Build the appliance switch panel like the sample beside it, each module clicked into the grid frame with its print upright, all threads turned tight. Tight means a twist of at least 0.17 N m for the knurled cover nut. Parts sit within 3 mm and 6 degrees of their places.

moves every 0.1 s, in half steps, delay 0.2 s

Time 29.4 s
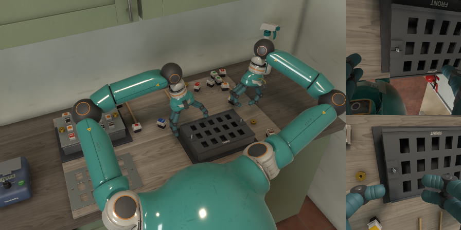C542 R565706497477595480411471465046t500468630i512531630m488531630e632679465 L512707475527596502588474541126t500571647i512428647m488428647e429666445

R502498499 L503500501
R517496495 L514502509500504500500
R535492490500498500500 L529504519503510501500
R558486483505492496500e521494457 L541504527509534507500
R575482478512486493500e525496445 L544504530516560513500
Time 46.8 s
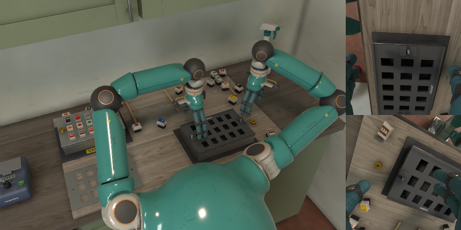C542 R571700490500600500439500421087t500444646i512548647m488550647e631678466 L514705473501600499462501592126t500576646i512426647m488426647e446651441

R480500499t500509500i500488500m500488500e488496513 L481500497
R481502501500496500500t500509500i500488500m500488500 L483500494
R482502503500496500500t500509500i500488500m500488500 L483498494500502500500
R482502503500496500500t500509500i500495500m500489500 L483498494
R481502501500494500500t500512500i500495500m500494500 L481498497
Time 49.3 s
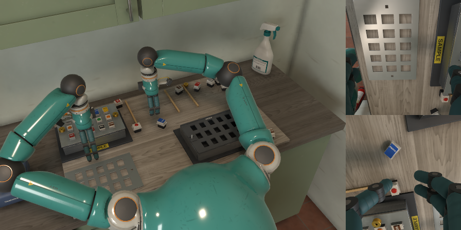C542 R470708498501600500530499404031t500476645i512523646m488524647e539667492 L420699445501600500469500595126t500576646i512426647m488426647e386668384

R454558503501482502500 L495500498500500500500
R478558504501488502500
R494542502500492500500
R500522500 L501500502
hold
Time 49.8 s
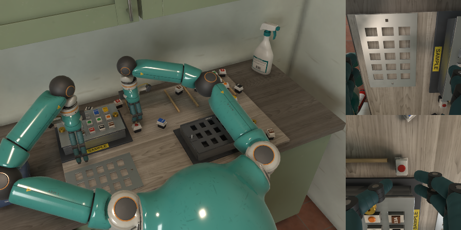C542 R456719499500600500544500410031t500476645i512523646m488524647e528674490 L416699444500600500469500595126t500576646i512426647m488426647e386669383

hold
hold
R504520505501504502500
R507540508503508501500
R507548508500508500500
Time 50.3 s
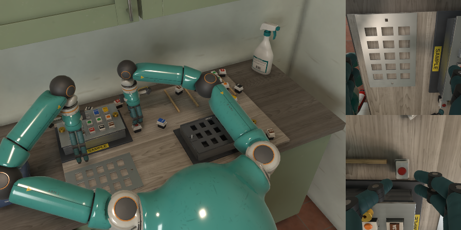C542 R456722499500600500545500411031t500476645i512523646m488524647e528675490 L416699444500600500469500595126t500576646i512426647m488426647e386669383

R504540505500504500500t500504500i500496500m500495500
R501524502t500508500i500492500m500492500
R500508500t500504499i500497499m500496499
Rt500502500i500498500m500497500
Ri500495500m500497500
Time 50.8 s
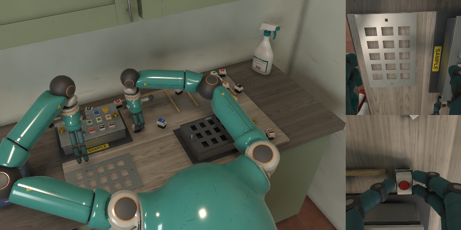C542 R457731500500600501541501409020t500481645i512518646m488518647e531680493 L416699444500600500469500595126t500576646i512426647m488426647e386669383

R500500500t500499500i500496500m500499500
Ri500495500
Rt500505498i500499499m500496498
Rt500511496i500496498m500493497
Rt500515495i500493497m500490497
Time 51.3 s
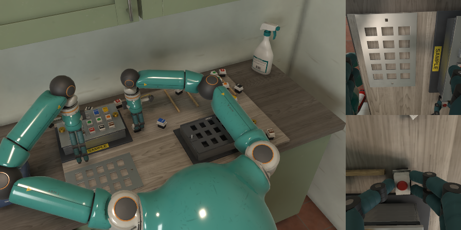C542 R457731500500600501541501409020t500479645i512516647m488517646e531680493 L417699444500600500469500595126t500576646i512426647m488426647e386669383

Ri500491497
Rt500512496
R500496500t500511496m500490496
R500478500
R502456499
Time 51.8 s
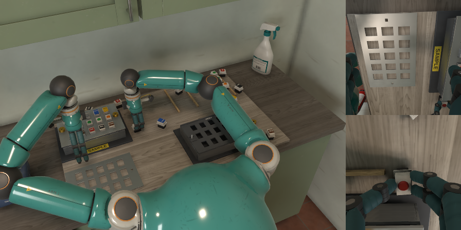C542 R457731500500600501541501409017t500482645i512517646m488517646e531680493 L416699444500600500469500595126t500576646i512426647m488426647e386669383

R503430497500494500500
R509412496500486500500
R538422493500474500500
R571446493499464498500
R596472492499456498500
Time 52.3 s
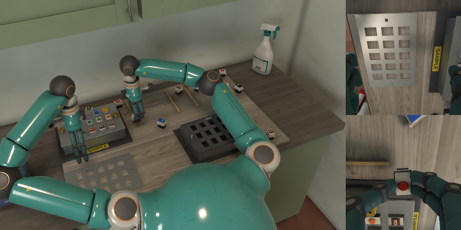C542 R459715500499600501548501412017t500482645i512517646m488516646e531673491 L416699444500600500469500595126t500576646i512426647m488426647e386669383

R605492488499450498500
R607500487499448498500
R605500488499446498500e607494513
R607500487499444498500e608486502
R608500485499444498500e607498498
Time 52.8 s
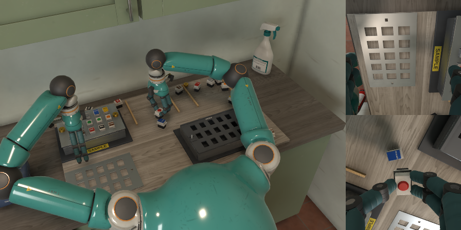C542 R485710497500600501581500441017t500482645i512517646m488516646e554670498 L417699444500600500469500595126t500576646i512426647m488426647e386669383

R609502486499444498500e604510495
R607500487499444498500
R607500487499444498500
R607500487499446498500
R607500487499450498500
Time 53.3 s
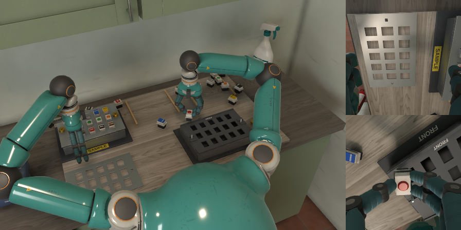C542 R518710493500600502600500496017t500482645i512517646m488516646e590672496 L416699444500600500469500595126t500576646i512426647m488426647e386669383

R605502488499454496500
R597508489499460496500
R586516489497468499500
R553526494500480500500
R523532497
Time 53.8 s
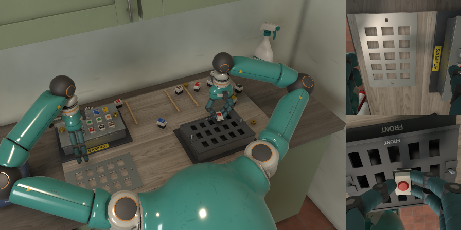C542 R545712490501600501594499535017t500482645i512517646m488516646e615677484 L416699444500600500469500595126t500576646i512426647m488426647e386669383

R504522500499498498500
R501508502
hold
hold
R501504502
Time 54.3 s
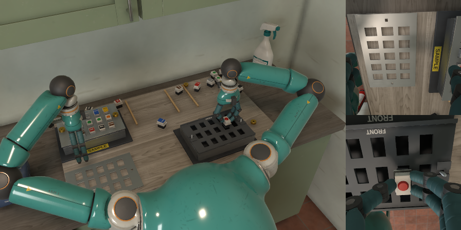C542 R548716489501600501592498539017t500482645i512517646m488516646e619678481 L416699444500600500469500595126t500576646i512426647m488426647e386669383

R501508504502498499500
R501508502
R500508500
R500510500
R500510500
R500506500
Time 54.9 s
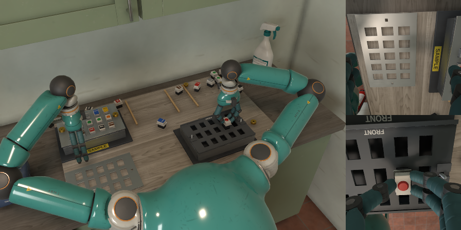C542 R549718490502600502592498540017t500482645i512517646m488516646e620679481 L416699444500600500469500595126t500576646i512426647m488426647e386669383

hold
hold
R503508501t500513495i500488495m500488496
R503516501t500521490i500482492m500482493
R502524499t500522490i500481492m500481493
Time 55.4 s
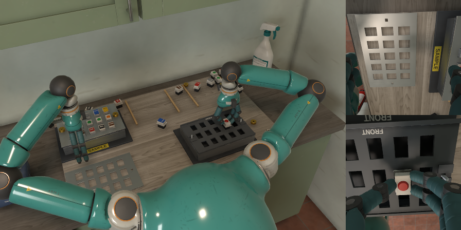C542 R549720490501600502592498540017t500482645i512516646m488516646e620679480 L416699444500600500469500595126t500576646i512426647m488426647e386669383

R500530500t500523489m500481492e509500494
R501530502
R501534502
R503528501
R503526501t500518492i500487495m500486495
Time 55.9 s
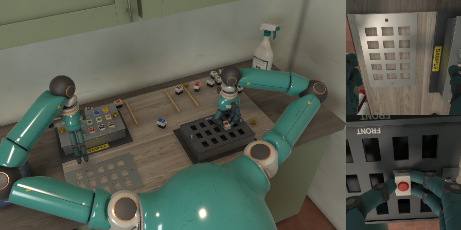C542 R549724490501600502592498540016t500483644i512516646m488515646e621679480 L416698444500600500469500595126t500576646i512426647m488426647e386669383

R503516501t500506498i500495499m500495499
R502504499t500499500i500501500m500501500
R502496499t500498500i500502500m500502500
R502486499t500497500i500503500m500503500
R504470499i500503500m500503500
